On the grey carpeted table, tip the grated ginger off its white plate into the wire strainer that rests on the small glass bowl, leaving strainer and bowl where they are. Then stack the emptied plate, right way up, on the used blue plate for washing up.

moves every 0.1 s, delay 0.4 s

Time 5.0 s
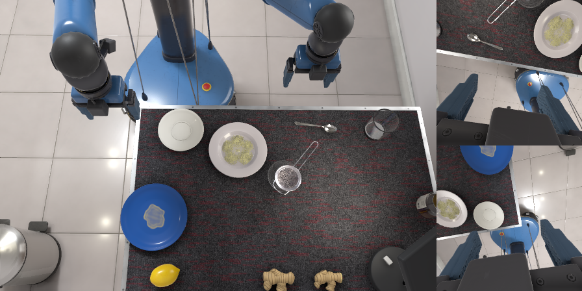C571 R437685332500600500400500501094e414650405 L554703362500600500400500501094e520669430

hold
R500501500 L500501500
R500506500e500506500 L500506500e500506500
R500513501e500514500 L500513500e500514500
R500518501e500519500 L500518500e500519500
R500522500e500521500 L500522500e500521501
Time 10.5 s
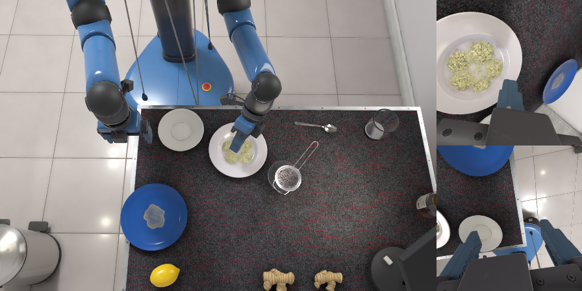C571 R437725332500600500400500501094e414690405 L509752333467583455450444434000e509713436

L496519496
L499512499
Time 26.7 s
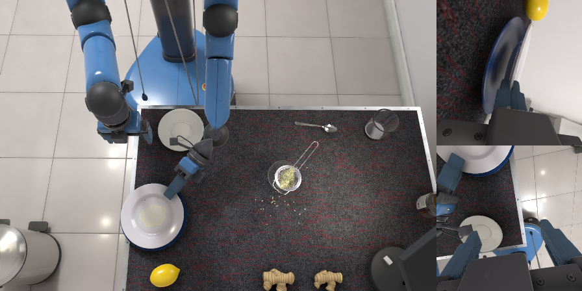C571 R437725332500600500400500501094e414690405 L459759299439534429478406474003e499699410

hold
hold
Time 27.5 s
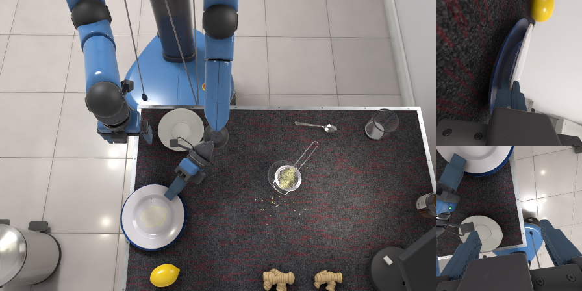C571 R437725332500600500400500501094e414690405 L459762299439535429477406473003e499696407

L502499502509500492500
L505499505506500494500
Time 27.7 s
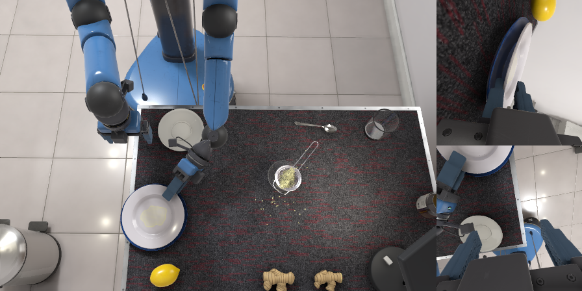C571 R437725332500600500400500501094e414690405 L459761299440538430475408471020e498698409

L508500508
L509500511
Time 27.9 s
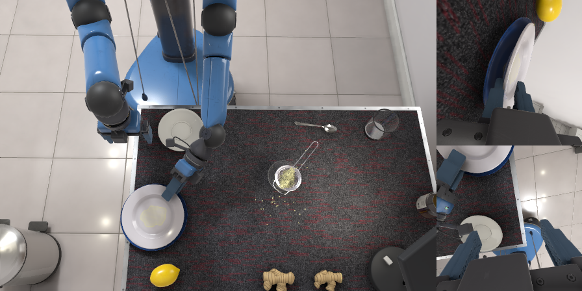C571 R437725332500600500400500501094e414690405 L459760299444550434467413462020e498699411

L510497513
L511493514500500500510
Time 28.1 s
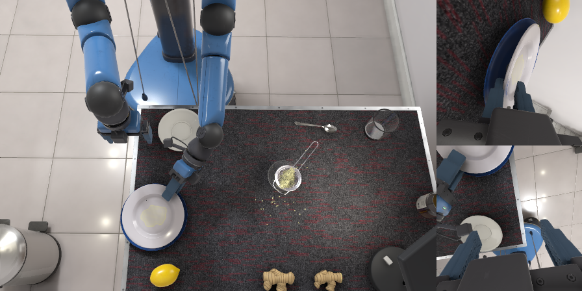C571 R437725332500600500400500501094e414690405 L460760299446557438462418457020e497699411

L512488515
L513482515500500500535
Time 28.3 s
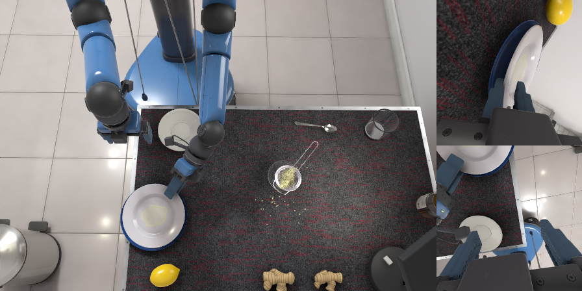C571 R437725332500600500400500501094e414690405 L461760301448559438461419456020e497701413

L512474514
L511468513500500500540
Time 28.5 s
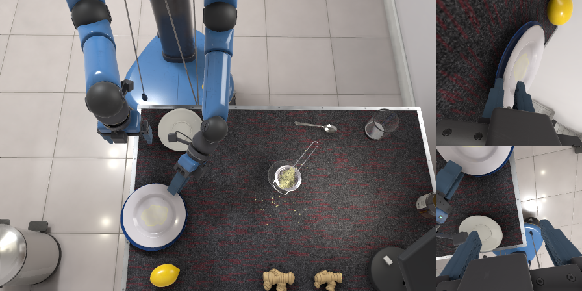C571 R437725332500600500400500501094e414690405 L463760303448559438461419456019e499704417

L510466511500500500540
L507466509500500500540
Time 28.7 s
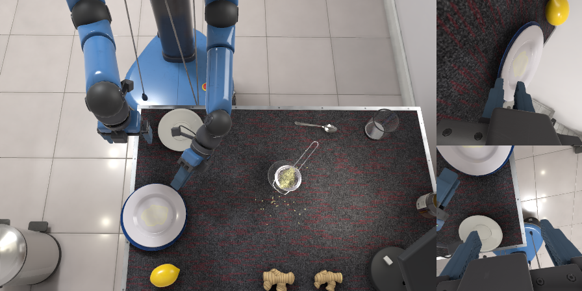C571 R437725332500600500400500501094e414690405 L467756308448559438461419456019e500707421

L504470506
L503477504
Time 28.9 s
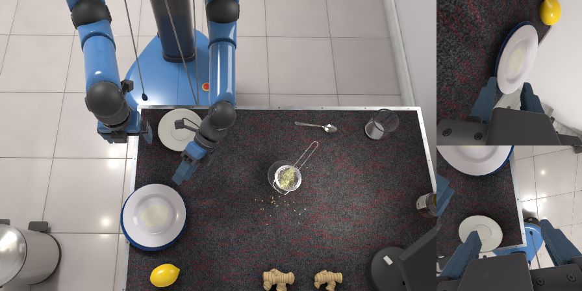C571 R437725332500600500400500501094e414690405 L469750311448559438461419456047e501709426

L502487502
hold
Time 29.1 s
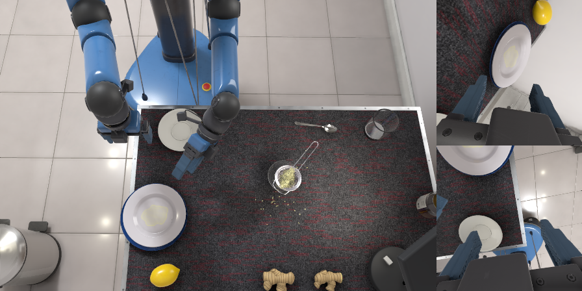C571 R437725332500600500400500501094e414690405 L472742313448559438461419456075e502711429

hold
hold
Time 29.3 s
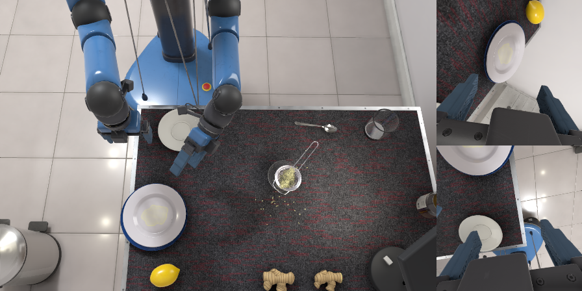C571 R437725332500600500400500501094e414690405 L472737314448559438461419456094e502711430

hold
hold
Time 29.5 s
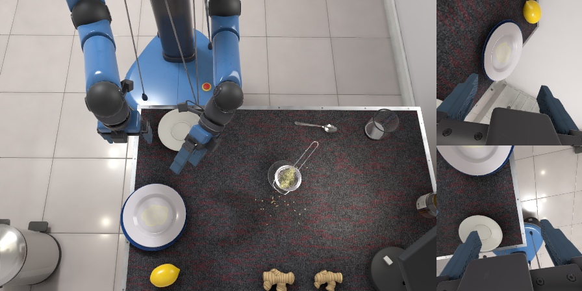C571 R437725332500600500400500501094e414690405 L473734315448559438461419456094e502711430

L500500499
hold
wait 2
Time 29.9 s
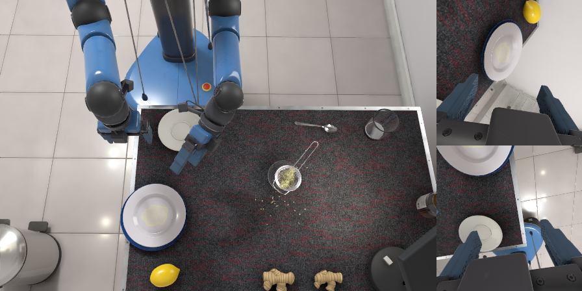C571 R437725332500600500400500501094e414690405 L473734315448559438461419456094e502711430

hold
hold
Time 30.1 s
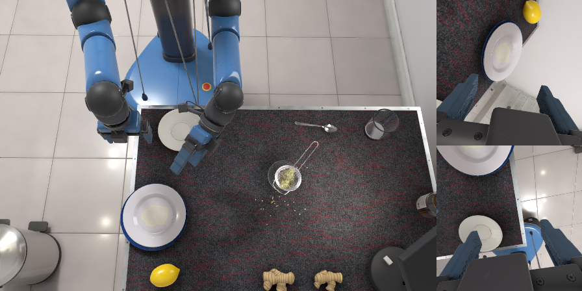C571 R437725332500600500400500501094e414690405 L473734314448559438461419456094e502711430

hold
hold
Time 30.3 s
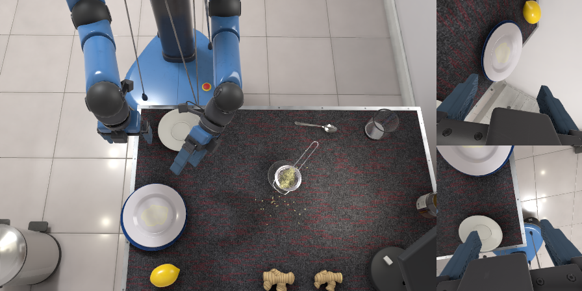C571 R437725332500600500400500501094e414690405 L473734314448559438461419456094e502711430

L500500500
hold
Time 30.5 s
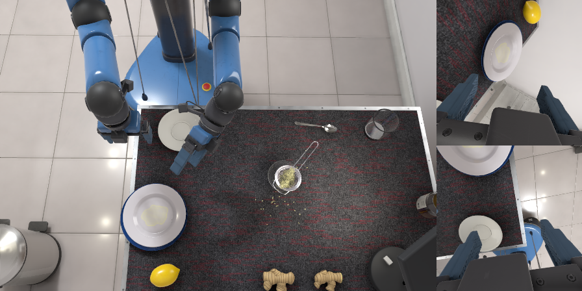C571 R437725332500600500400500501094e414690405 L473734314448559438461419456094e502711430

hold
hold
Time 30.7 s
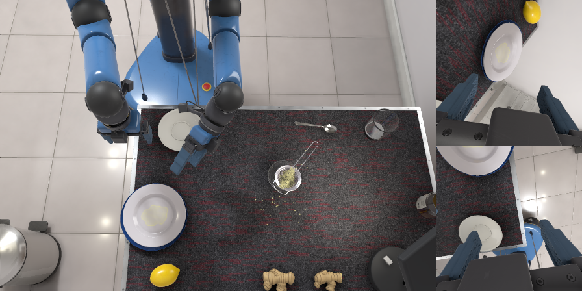C571 R437725332500600500400500501094e414690405 L473734314448559438461419456094e502711430

hold
hold
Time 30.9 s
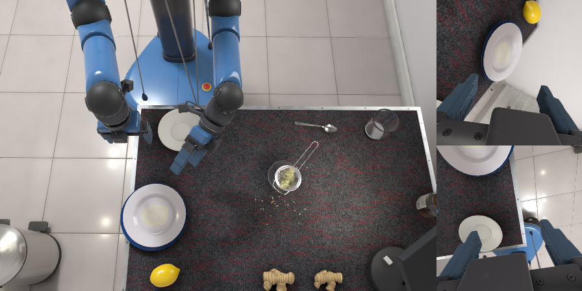C571 R437725332500600500400500501094e414690405 L473734314448559438461419456094e502711430

done
